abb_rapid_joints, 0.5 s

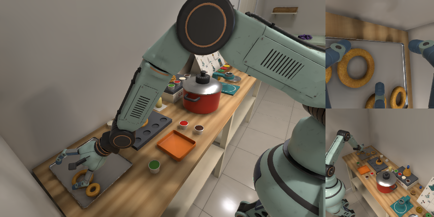R joints -32 52 93 -14 -21 68, 597 413 64, 60 50 -62, 79 -49 37, 97, tips 0 -56 147, 49 28 146, -49 28 147. Torso joints 314. Base. Camera 114 500 545, 53 -64 -55, -79 -61 -5
MoveAbsJ [-31.7,52.0,93.5,-14.0,-21.0,68.0], vmax, fine, tool0;
g_MoveTo 96.7;
Set_thumb [0.0,-56.3,146.8];
Set_index [48.6,27.9,146.5];
Set_middle [-49.0,28.3,146.6];
Set_torso [313.7];
Set_base [0.0,0.0,0.0];

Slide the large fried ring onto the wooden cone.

MoveAbsJ [-31.6,55.3,92.0,-13.2,-22.8,67.1], vmax, fine, tool0;
g_MoveTo 73.8;
Set_thumb [0.0,-44.3,146.9];
Set_index [37.7,21.9,146.5];
Set_middle [-38.7,22.2,146.6];
Set_base [-0.2,0.0,0.0];
